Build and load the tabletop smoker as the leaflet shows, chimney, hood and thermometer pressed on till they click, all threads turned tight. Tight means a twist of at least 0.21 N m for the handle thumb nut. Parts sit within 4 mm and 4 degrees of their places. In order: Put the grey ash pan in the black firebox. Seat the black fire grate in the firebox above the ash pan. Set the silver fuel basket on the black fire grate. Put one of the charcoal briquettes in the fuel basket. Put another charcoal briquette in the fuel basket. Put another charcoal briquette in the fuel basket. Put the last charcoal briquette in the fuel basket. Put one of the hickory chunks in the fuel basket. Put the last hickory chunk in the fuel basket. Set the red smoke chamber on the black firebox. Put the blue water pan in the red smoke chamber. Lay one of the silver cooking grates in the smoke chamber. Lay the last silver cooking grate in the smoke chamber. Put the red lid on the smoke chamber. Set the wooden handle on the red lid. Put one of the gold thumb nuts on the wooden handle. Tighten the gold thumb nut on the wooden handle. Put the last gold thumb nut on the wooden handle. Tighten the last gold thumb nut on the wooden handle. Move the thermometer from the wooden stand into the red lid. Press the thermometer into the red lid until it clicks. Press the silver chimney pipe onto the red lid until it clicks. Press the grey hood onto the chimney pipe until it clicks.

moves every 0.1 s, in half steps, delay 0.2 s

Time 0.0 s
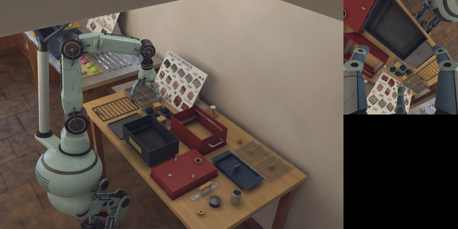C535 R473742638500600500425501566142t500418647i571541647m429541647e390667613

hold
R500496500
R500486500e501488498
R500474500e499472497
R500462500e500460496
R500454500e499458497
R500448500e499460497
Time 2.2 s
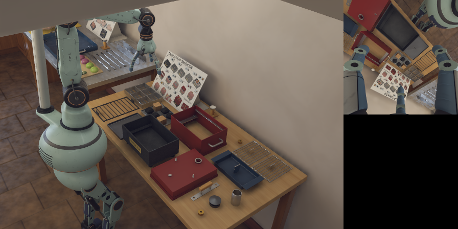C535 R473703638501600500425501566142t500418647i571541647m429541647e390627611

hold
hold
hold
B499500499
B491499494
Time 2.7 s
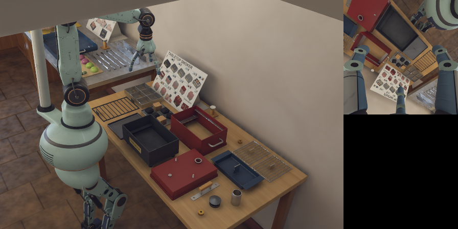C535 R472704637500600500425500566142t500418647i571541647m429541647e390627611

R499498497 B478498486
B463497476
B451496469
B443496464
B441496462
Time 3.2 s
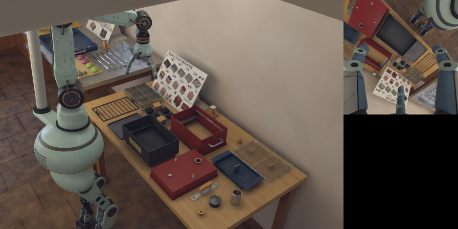C535 R466704621500600500430500571142t500418647i571541647m429541647e382627600

B442496463
B450496468
B459497473
B473498482
B487499492
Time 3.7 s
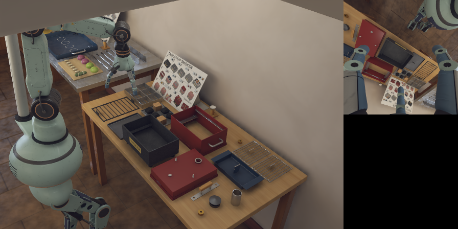C535 R447703588500600500439500580142t500418647i571541647m429541647e363627579

hold
hold
hold
hold
hold
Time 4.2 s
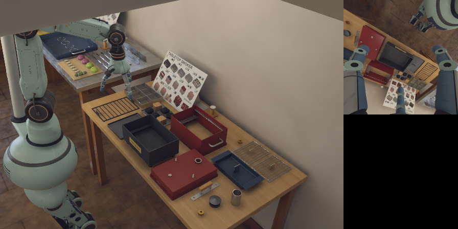C535 R446704586500600500441500580142t500418647i571541647m429541647e360627577

hold
hold
R499518520500490500500t500503500i497498500m503498500
R496540541498478499500t500512500i490494500m510494500
R495562565498466499500i490494500m510494500
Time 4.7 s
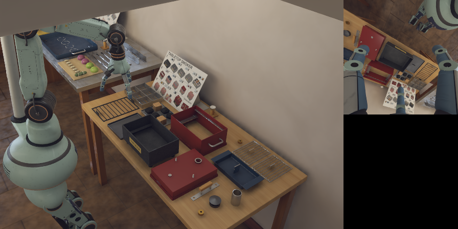C535 R446705587500600500438500579142t500419647i570540647m430540647e361627577

R496576584498458499500t500510499i491495499m509495499
R496584593498454499500t500507500i491495500m509495500
R495588595498450499500t500505500i490495500m510495500
R492590596500450500500t500505500i490494500m510494500
R492588596500452500500t500506500i490494500m510494500
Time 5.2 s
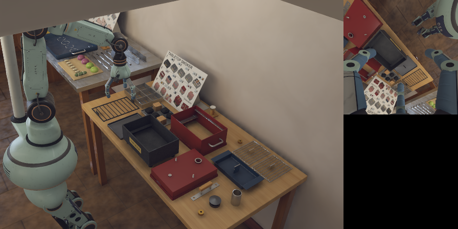C535 R444726609501600497413503549111t500435647i554531647m446531647e370628580

R494588596498452499500t500508500i490494500m510494500
R494590596498450499500t500508500i490494500m510494500
R495588595500450500500t500509500i490494500m510494500
R495588595500450500500t500509500i490494500m510494500
R495588595500452500500t500509500i489494500m511494500
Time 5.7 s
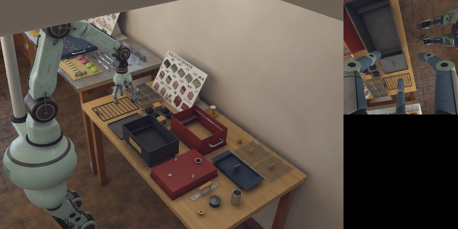C535 R442750635503600494400503505080t500446647i539523647m461523647e387635595

R494590596500452500500t500511500i489494500m511494500
R495590595497452501500t500512500i489494500m511494500
R496594593497452501500t500512500i495497500m505497500
R496602584499456502500t500512500i495497500m505497500
R498610572500464500500t500513500
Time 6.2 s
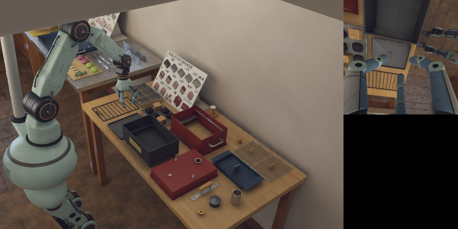C535 R440774660504600492408501461047t500463647i525514647m475514647e399650618

R499616554500472500500t500503499i493496498m507496498
R499614536500480500500t500511495i483490492m517490492
R500596521t500505499i495497498m505497498
R500570509503496499500t500511497i491495496m509495496
R500540500t500498503i509505504m491505504
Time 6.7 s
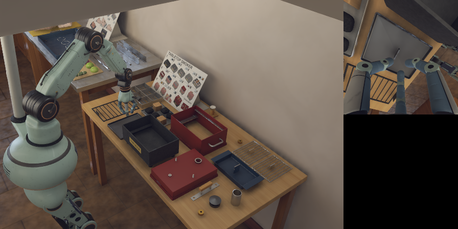C535 R440803673505600492420499441017t500478644i512507642m488507642e406671635

hold
hold
R502500501
R502504501t500499500
R502520501
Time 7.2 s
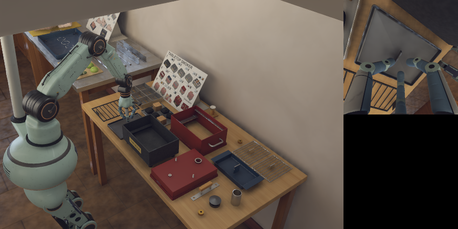C535 R440808673505600493420500440031t500476647i520512646m480512646e408675637

R502534501501500498500
R502526501
hold
hold
hold
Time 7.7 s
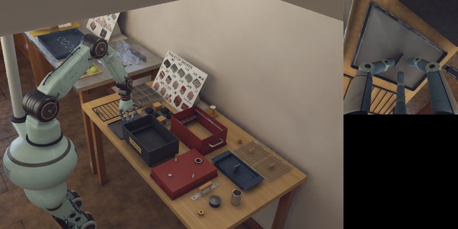C535 R440813673506600493420500440032t500476647i521512646m479512646e409678638

R500522500t500505500i496498500m504498500
R500542500
R500540500t500505500i496498500m504498500
R502526501t500505500i496498500m504498500
Rt500505500i496498500m504498500
R500504500t500505500i496498500m504498500
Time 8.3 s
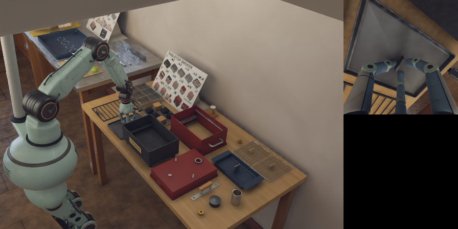C535 R440820673506600493420500440023t500481647i517510646m483510646e410684641

Rt500505500i496497500m503498500
Rt500505500i496497500m503498501
Rt500505500i496497500m503498501
Rt500500499i496498500m503498501
Rt500499499i495497500m504497500
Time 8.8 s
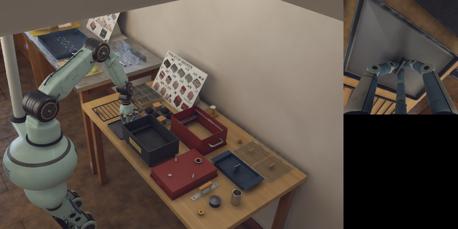C535 R440821673506600493420501440009t500488647i511506647m489507646e411684641

Ri495497500m500499500
Ri495497499m499501500
Rt500507497i493495495m507496496
Rt500517491i481488485m520489486
Rt500526484i472483474m530483475
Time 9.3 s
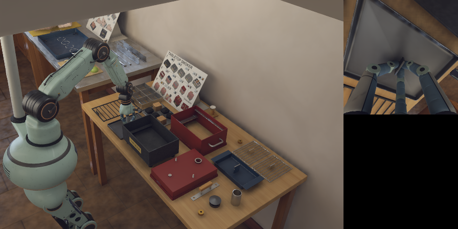C535 R440821673506600493420501440004t500487646i506504647m492505646e411684641

Rt500526482i471482471m530482472
Rt500525483i470482471
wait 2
R498484499
R498464499
R502432501
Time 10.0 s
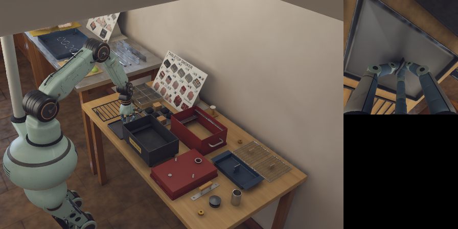C535 R440821673506600493420500440000t500490645i505504645m495504645e410684640

R502402501
R500382500
R501376498500502500500
R504374493500506500500
R510376485499514502500
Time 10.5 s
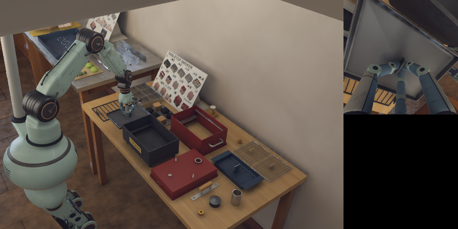C535 R440795673506600494420501440000t500490645i505504645m495504645e404665632

R523390469501528503500
R533410454502542501500
R541448445502552501500
R544480439502556501500
R545502438502558501500
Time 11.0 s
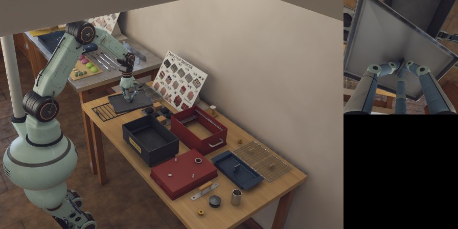C535 R447770664504600494406501467000t500490645i505504645m495504645e401651618

R545510438500558500500
R545516438499558502500
R544518439499556502500
R545518438500556500500
R545516438500556500500
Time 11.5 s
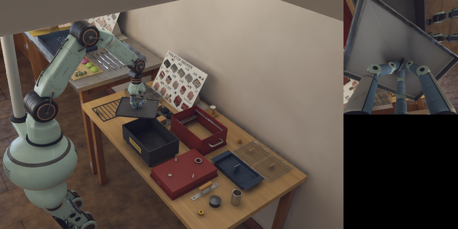C535 R459773647499600494402500520000t500490645i505504645m495504645e408652611

R542514439497556501500
R542516439497556501500
R545516438497558501500
R542518443497554501500
R530530457497538501500
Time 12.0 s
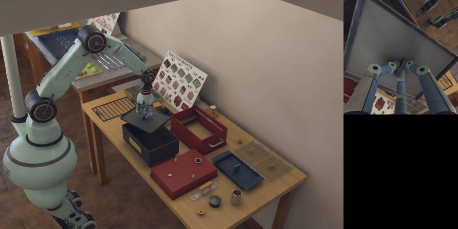C535 R471778630495600495426499567000t500490645i505504645m495504645e417656605

R518538475498522499500
R506526489498510499500
hold
hold
hold
